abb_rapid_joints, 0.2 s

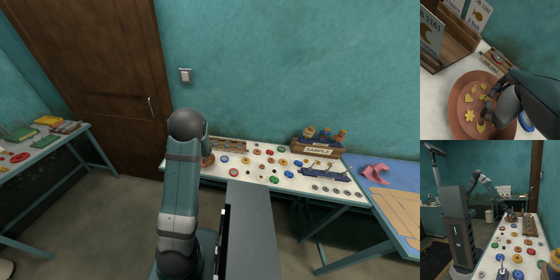R joints 87 30 118 -5 6, 107 -535 805, 6 0 -100, -3 -100 0, 2, tips 18 33 106, 18 58 108, 7 44 65. Torso joints 534. Base. Head -79 39. Camera -44 88 1497, 14 -76 -63, -98 -19 0
MoveAbsJ [87.0,30.0,117.8,-4.7,5.8], vmax, fine, tool0;
g_MoveTo 2.5;
Set_thumb [17.8,33.2,106.5];
Set_index [18.3,57.9,107.8];
Set_middle [6.6,43.6,65.0];
Set_torso [533.9];
Set_base [0.0,0.0,0.0];
Set_head [-79.3,39.3];

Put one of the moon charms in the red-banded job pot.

MoveAbsJ [87.0,28.0,117.8,-2.7,5.7], vmax, fine, tool0;
g_MoveTo 0.3;
Set_thumb [18.0,35.5,104.7];
Set_index [18.7,53.7,105.5];
Set_middle [6.6,44.4,64.4];
Set_base [0.1,0.0,0.0];
